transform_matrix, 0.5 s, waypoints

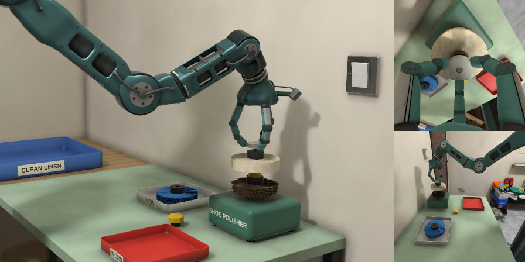R 622 145 221, 0 0 -100, -73 -69 0, 41, tips 0 -28 152, 25 14 152, -25 15 152. Base. Camera 305 -1165 479, 13 98 -17, 99 -13 1
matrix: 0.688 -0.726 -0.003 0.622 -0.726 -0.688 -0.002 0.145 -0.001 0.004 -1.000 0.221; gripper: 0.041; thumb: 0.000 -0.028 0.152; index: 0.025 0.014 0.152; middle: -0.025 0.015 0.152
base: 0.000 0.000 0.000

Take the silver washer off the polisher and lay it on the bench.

matrix: 0.726 -0.687 0.001 0.567 -0.687 -0.726 0.000 0.164 0.001 -0.001 -1.000 0.262; gripper: 0.026; thumb: 0.000 -0.015 0.147; index: 0.008 0.004 0.145; middle: -0.009 0.006 0.145
